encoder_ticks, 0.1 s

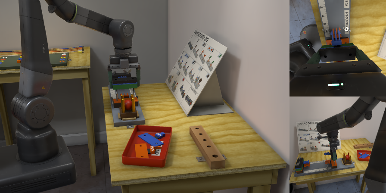R joints -19 15 99 0 67 -55, 434 62 934, 0 0 -100, 96 -26 0, 99. Torso joints 338. Base. Camera -15 -1214 1395, 36 86 -36, 92 -40 -2
1827,2218,3169,2046,2806,1419,99,338,0,0,2048

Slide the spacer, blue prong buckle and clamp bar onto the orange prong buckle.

1829,2222,3173,2045,2799,1412,89,338,0,0,2048
